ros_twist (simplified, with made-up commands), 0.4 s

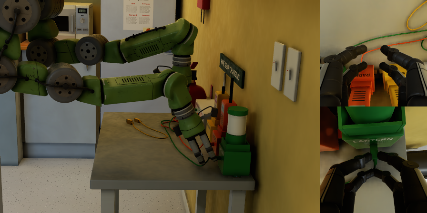R 610 -112 38, 47 -3 -88, -6 -100 1, 6, tips 17 -9 145, 18 14 146, -18 4 145, -18 -4 145. L 540 63 140, 0 0 -100, 10 99 0, 23, tips 19 19 146, 18 -20 146, -18 -20 147, -18 20 146. Base. Camera 352 -1449 552, 8 96 -26, 100 -7 3

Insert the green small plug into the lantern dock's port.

right_twist: {linear: {x: 0.001, y: 0.000, z: -0.002}, angular: {x: 0.00, y: 0.00, z: 0.00}}
right_gripper: {position: 0.027}
right_thumb: {thumb_x: -0.002, thumb_y: -0.126, thumb_z: 0.073}
right_index: {index_x: 0.000, index_y: 0.154, index_z: 0.113}
right_middle: {middle_x: 0.000, middle_y: 0.161, middle_z: 0.117}
right_ring: {ring_x: 0.000, ring_y: -0.162, ring_z: 0.120}
left_twist: {linear: {x: -0.001, y: 0.000, z: 0.001}, angular: {x: 0.00, y: 0.00, z: 0.00}}
left_gripper: {position: 0.023}
left_thumb: {thumb_x: 0.000, thumb_y: 0.000, thumb_z: 0.000}
left_index: {index_x: 0.000, index_y: 0.000, index_z: 0.000}
left_middle: {middle_x: 0.000, middle_y: 0.000, middle_z: 0.000}
left_ring: {ring_x: 0.000, ring_y: 0.000, ring_z: 0.000}
cmd_vel: {linear: {x: 0.000, y: 0.000}, angular: {z: 0.000}}
